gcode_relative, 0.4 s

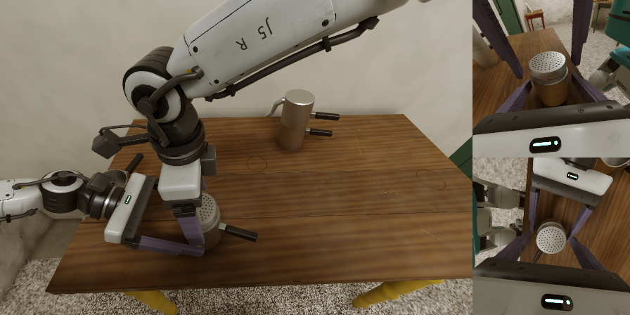R 351 75 105, 0 0 -100, 100 9 0, 106. L 350 75 51, -3 -91 -42, -100 4 0, 106. Base. Camera 150 0 468, 69 0 -73, 0 -100 0

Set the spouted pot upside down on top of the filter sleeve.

T1 G91 G1 X0.0 Y-0.2 Z5.2
T2 G91 G1 X2.4 Y21.1 Z9.5 A0.0 B0.1 C0.3 S106.2
